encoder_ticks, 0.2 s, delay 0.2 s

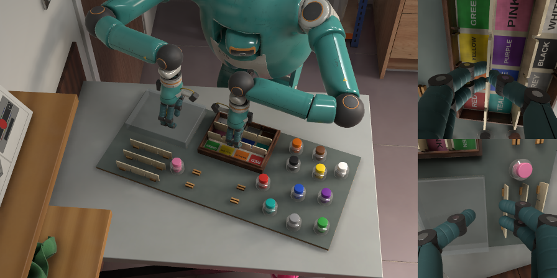R joints 109 46 -64 101 90 -98 75, 488 -43 146, 7 1 -100, 99 7 7, 29, tips 0 -24 145, 12 22 146, -12 22 146. L joints 87 59 -57 125 -102 96 -94, 423 132 54, 10 0 -99, -99 -6 -10, 0, tips 0 8 145, 12 -6 146, -12 -6 146. Torso joints 406. Base. Camera 1479 630 1577, -53 -30 -79, -45 89 -3
3289,2569,1324,3196,3076,931,2903,29,0,-24,145,12,22,146,-12,22,146,3038,2720,1394,3474,892,3139,984,0,0,8,145,12,-6,146,-12,-6,146,406,0,0,2048

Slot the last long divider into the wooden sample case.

3289,2569,1324,3196,3076,931,2903,30,0,-24,145,12,23,146,-12,23,146,3034,2712,1383,3467,880,3140,984,0,0,-19,127,12,17,133,-12,17,133,406,0,0,2048
